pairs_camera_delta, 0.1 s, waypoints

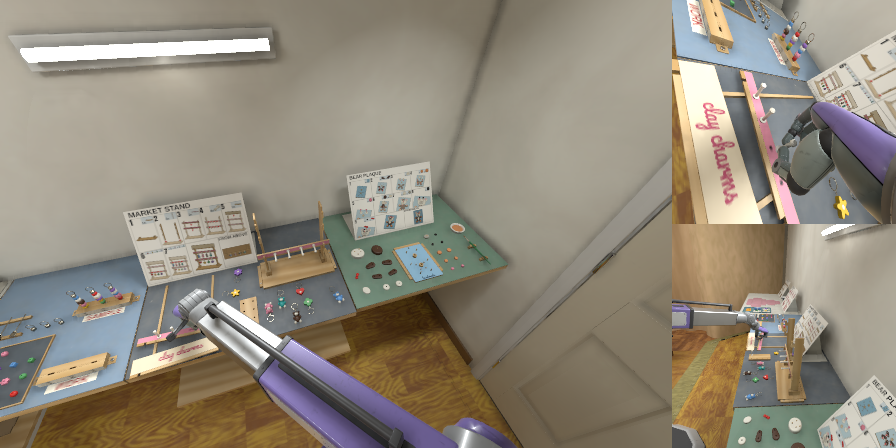R -483 339 880, 0 75 66, -85 -35 40, 0, tips 18 38 103, 20 55 103, 7 33 74, -8 29 67, -17 31 59. Base. Camera 877, 0 -74 -67

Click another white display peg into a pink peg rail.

position x=-6 y=+3 z=-1 rotation rx=+0.7 ry=-0.2 rz=+0.4 thumb thumb_x=+0 thumb_y=+2 thumb_z=-1 index index_x=+0 index_y=-2 index_z=-1 middle middle_x=+0 middle_y=+0 middle_z=-1 ring ring_x=+0 ring_y=+0 ring_z=-2 little little_x=+0 little_y=+0 little_z=+1 | base forward=+0 left=+0 turn_left=+0.0
